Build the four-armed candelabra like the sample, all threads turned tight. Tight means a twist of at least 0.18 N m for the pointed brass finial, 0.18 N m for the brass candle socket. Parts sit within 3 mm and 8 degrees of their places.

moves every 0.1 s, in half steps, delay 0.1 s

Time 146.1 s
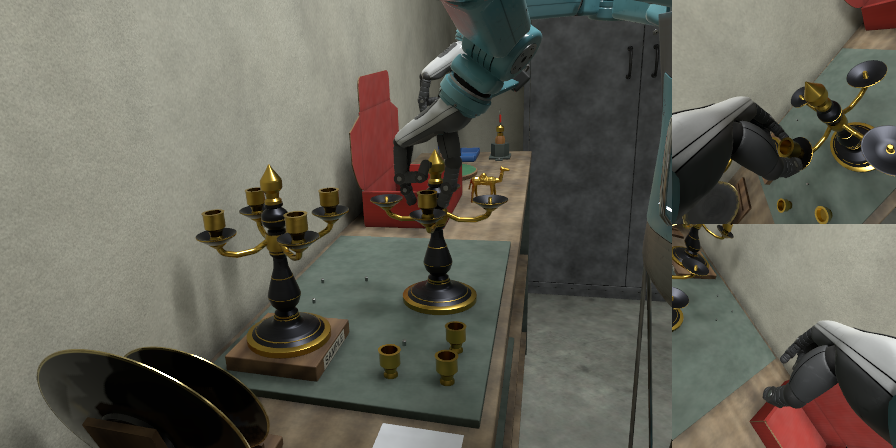C517 R547537527500600500400500499028t515517624i515576625m506544574e639488555 L526552438500600500595500469018t515476624i515430625m507456574e528479367

L500500500498386501500
L502500499497388499500e510516588
Re501508502 L502500499497422499500
L502500499500468500500
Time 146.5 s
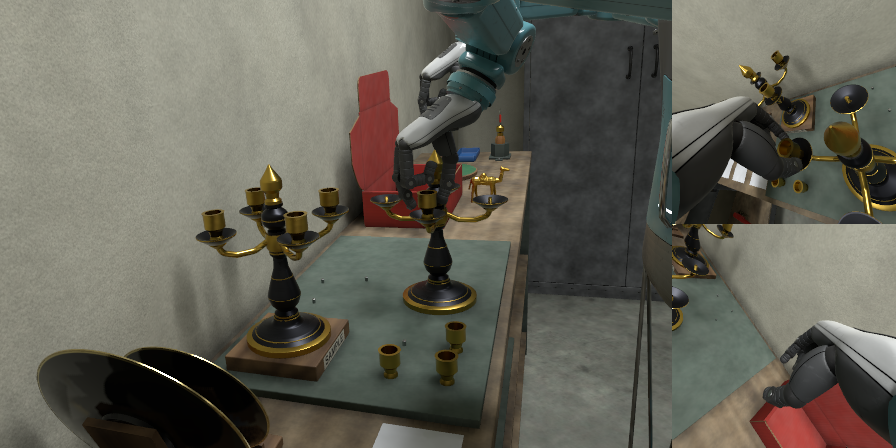C517 R547537527500600500400500499028t515517624i515576625m506544574e639488555 L526552438500600500592500540017t515476624i515430625m507457574e529482382

L500502500500494500500
hold
Lt500498500i500502500
L500502500t500495500i500506500
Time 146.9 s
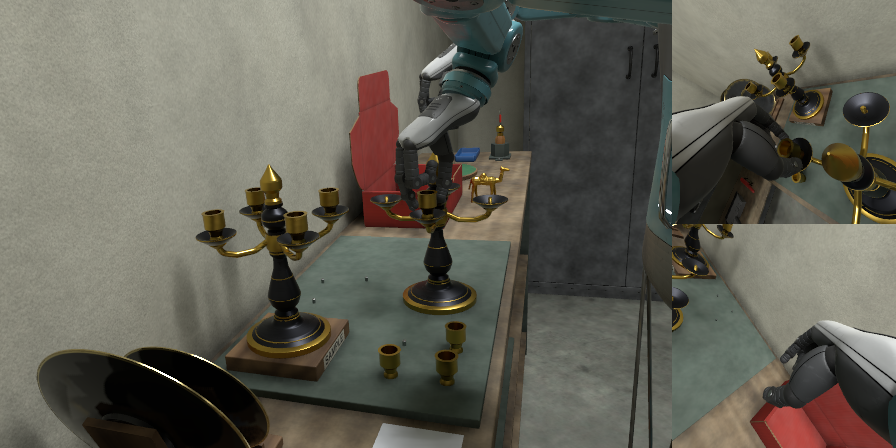C517 R547537527500600500400500499028t515517624i515576625m506544574e639489556 L526552438500600500585500553017t515476624i515430625m507457574e529483385

hold
L499500498500502500500t500495500i500506500
L500500500500506500500t500498499i500503499
L498500501500538500500t501493498i501507498m500500498
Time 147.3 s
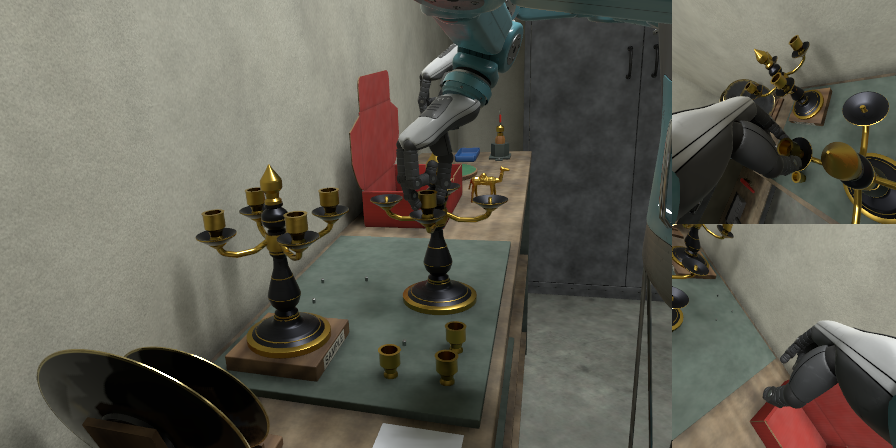C517 R547537527500600500400500499028t515517624i515576625m506544574e639489556 L526552438500600500586500552012t515473625i515434626m507457574e529482385

L498500501500582500500t501488496i502512496m500500497e493482443
L499500498500606500500t501486496i502513496m500500497
L501500497500612500500m500500497e493486400
L499500498500614500500m500500497
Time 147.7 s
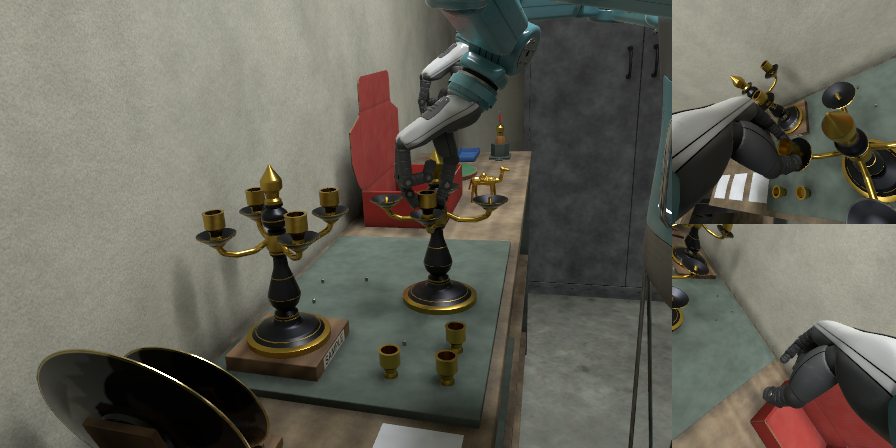C517 R547537527500600500400500499028t515517624i515576625m506544574e639489555 L526552438500600500600500495010t517472624i515436625m507457571e528479369

L499500498502614499500t499487497m500500497e507500390
L499500498502610499500m500500497
L501500497500604500500e517486427
L499500498500592500500t498488497m500500497
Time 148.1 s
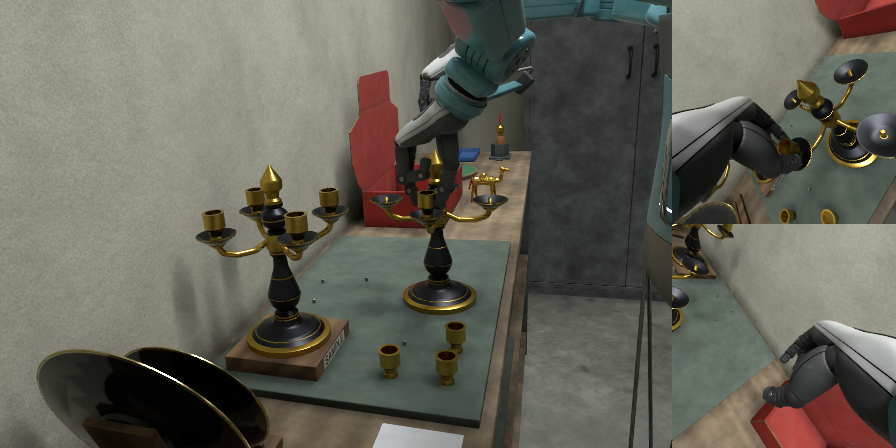C517 R547537527500600500400500499028t515517624i515576625m506544574e639489556 L526552438500600500565500424010t517471624i515436625m507457567e530478350

L499500498501574497500
L497500499501562497500i502514496m500500497
L496500500500560500500e497516493
L496500500500562500500e489554487
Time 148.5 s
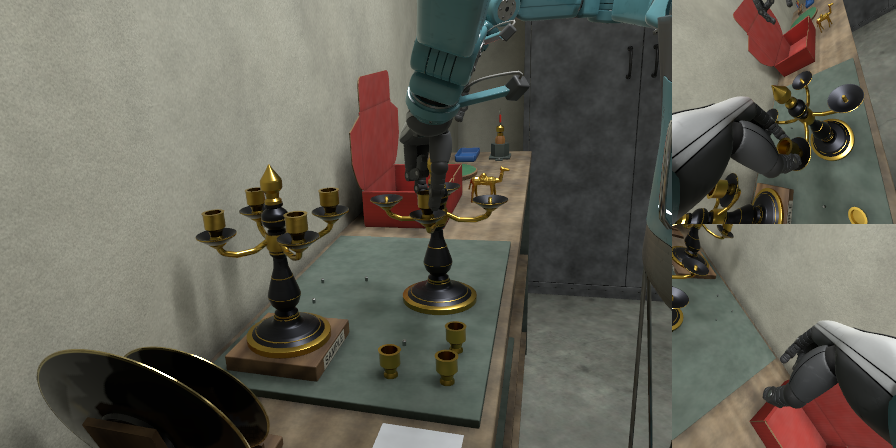C517 R547537527500600500400500499028t515517624i515576625m506544574e639489556 L527552438500600500522500403010t516471624i515435625m507456565e531476347

L496500500502566499500m500499499e484586487
L497500499502570499500e484596502
L497500499500580500500e484590525
L497500499499598498500
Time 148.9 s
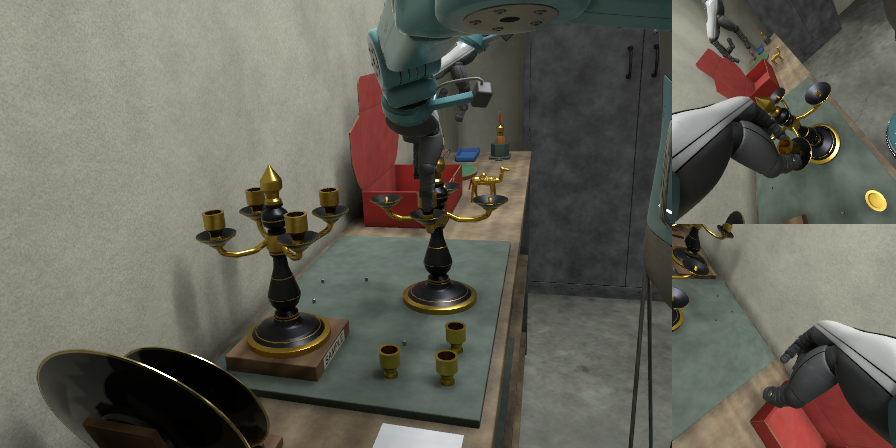C517 R547537527500600500400500499028t515517624i515576625m506544574e639489556 L526552438499600500468500405010t516471624i515435625m507456563e528495347

L496500500499610498500
L498500501499614498500
L498500501500614500500e494508607
L498500501500614500500e501490613
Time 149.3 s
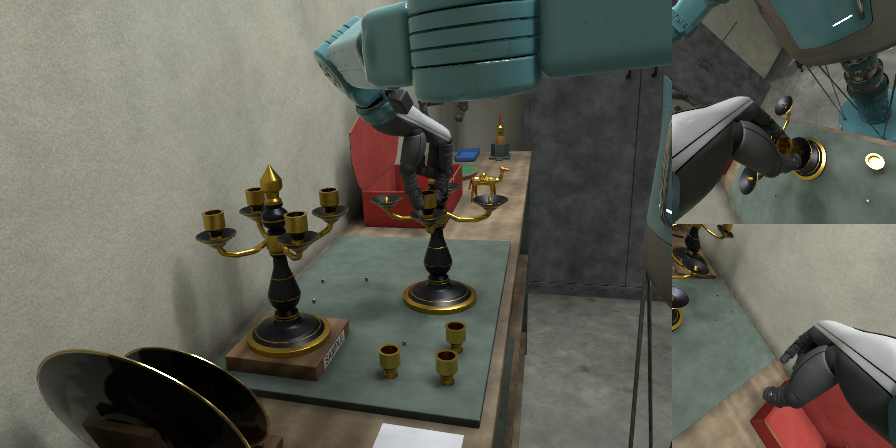C517 R547537527500600500400500499028t515517624i515576625m506544574e638489556 L526552438500600500410500456010t516470624i515435625m507456563e525502366

L499498503499590498500
L499498503497546499500
hold
hold
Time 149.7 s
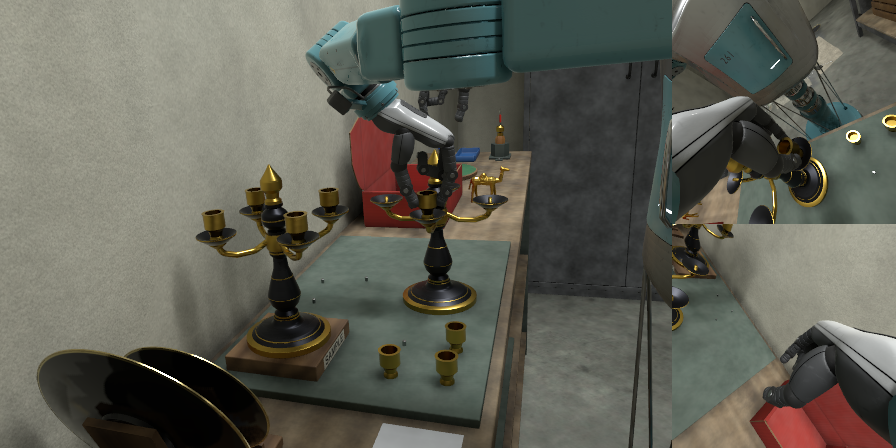C517 R547537527500600500400500499028t515517624i515576625m506544574e638489555 L526552438500600500400500505010t516470624i515435625m507456563e526500378

hold
Lt499494498i501507498
L500500500500492500500t500499500i500501500
L500500500500452500500t500501500i500499500e494496457
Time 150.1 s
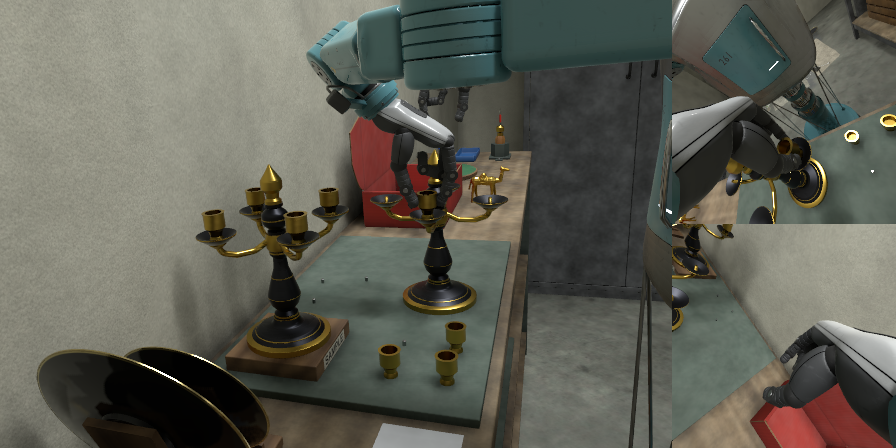C517 R547537527500600500400500499028t515517624i515576625m506544574e639489556 L526552438500600500400500504011t516471624i515434625m507456563e526500378

L500500500500410500500t500502500i500499500
L500500500502390499500t500502500i500498500
L500500500502386499500t500503500i500498500e505488395
L500500500500386500500i500498500
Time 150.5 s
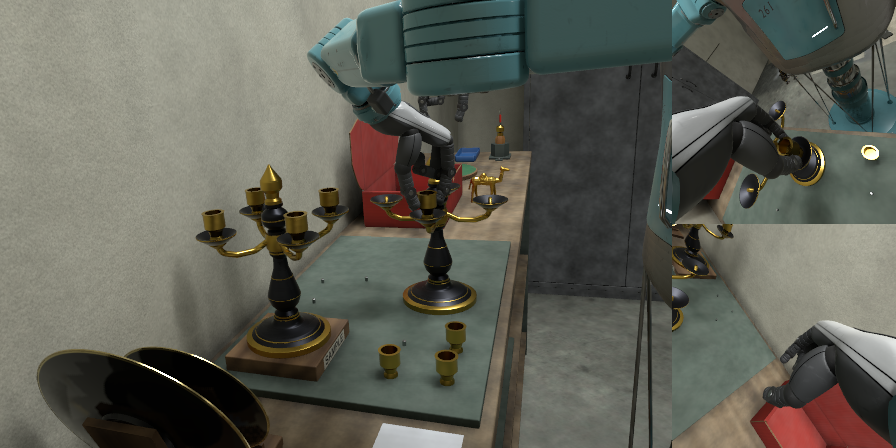C517 R547537527500600500400500499028t515517624i515576625m506544574e639489556 L526553438499600500417499445015t516473624i515432626m507456563e525500364

L502498499500390500500e516460419
L502500499502402499500m500501505e516450442
L500500500502418499500m500501506
L500500500502426499500m499500506
